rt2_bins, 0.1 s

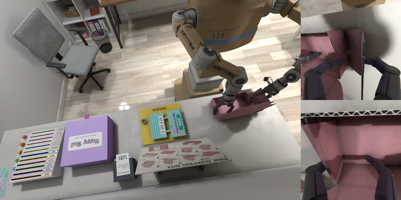R 487 -88 823, 28 -8 -96, 2 100 -7, 75, tips 0 -46 146, 0 46 147. L 454 134 847, 10 -39 -92, 0 92 -39, 46, tips 0 35 131, 0 -28 131. Base. Camera 789 -488 1767, -45 -5 -89, 13 98 -12

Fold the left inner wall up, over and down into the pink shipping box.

0 128 128 128 128 128 128 139 128 130 127 128 125 127 128 121 133 122 127 127 172 128 130 128 128 121 130 128 128 128
